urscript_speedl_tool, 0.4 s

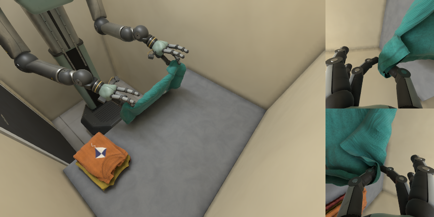R -166 592 434, 83 48 -29, 45 -88 -16, 0, tips 0 -10 146, 23 78 145, 0 7 148, -23 77 145. L 64 527 653, 78 43 -46, -37 90 22, 0, tips 0 8 146, 23 -78 145, 0 -9 149, -23 -78 145. Base. Camera 785, -1 82 57, 100 2 0

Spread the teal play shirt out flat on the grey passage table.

speedl(in_tool([-0.035, -0.049, 0.074, 0.13, -0.02, 0.00]), a=5) # right
rq_move(255) # right
set_thumb([0.000, 0.000, 0.000]) # right
set_index([0.000, 0.000, 0.000]) # right
set_middle([0.000, 0.000, 0.000]) # right
set_ring([0.000, 0.000, 0.000]) # right
speedl(in_tool([0.036, 0.033, 0.089, -0.08, 0.03, 0.01]), a=5) # left
rq_move(255) # left
set_thumb([0.000, 0.000, 0.000]) # left
set_index([0.000, 0.000, 0.000]) # left
set_middle([0.000, 0.000, 0.000]) # left
set_ring([0.000, 0.000, 0.000]) # left
set_base([0.000, 0.000, 0.000])
